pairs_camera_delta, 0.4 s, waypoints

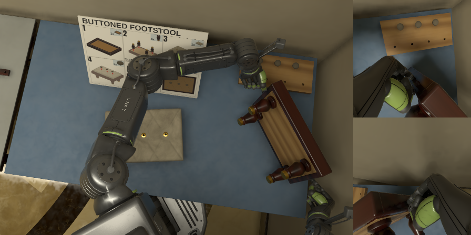R 435 207 1055, -21 -71 68, 80 27 53, 0, tips 21 44 80, 17 50 125, 7 44 75, -10 40 66, -22 39 60. L 298 -84 1109, 45 80 41, 0 46 -89, 0, tips 20 -44 81, 14 -72 129, 6 -44 74, -10 -40 66, -22 -39 60. Base. Camera 1236, 0 -18 -98

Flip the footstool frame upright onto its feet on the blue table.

R: position x=-13 y=-19 z=-2 rotation rx=+1.7 ry=-1.1 rz=-2.1 thumb thumb_x=+0 thumb_y=+0 thumb_z=+0 index index_x=+6 index_y=-27 index_z=-14 middle middle_x=+0 middle_y=+0 middle_z=+0 ring ring_x=+0 ring_y=+0 ring_z=+0 little little_x=-1 little_y=+0 little_z=+1 | L: position x=+10 y=+23 z=-10 rotation rx=-2.7 ry=+1.9 rz=+1.5 thumb thumb_x=+1 thumb_y=+0 thumb_z=+0 index index_x=+8 index_y=+48 index_z=-16 middle middle_x=+0 middle_y=+0 middle_z=+1 ring ring_x=+0 ring_y=+0 ring_z=+0 little little_x=+0 little_y=+0 little_z=+0 | base forward=+0 left=+0 turn_left=+0.0
